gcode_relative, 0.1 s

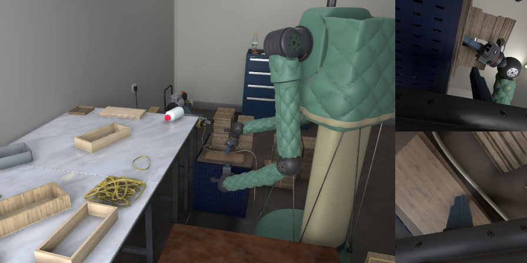R 706 33 424, 31 13 -94, 39 -92 0, 0. L 525 156 410, 78 -63 0, 0 0 100, 35. Camera -1003 1295 1426, 80 -47 -37, -50 -87 3

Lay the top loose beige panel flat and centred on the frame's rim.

T1 G91 G1 X-10.3 Y3.5 Z-0.3
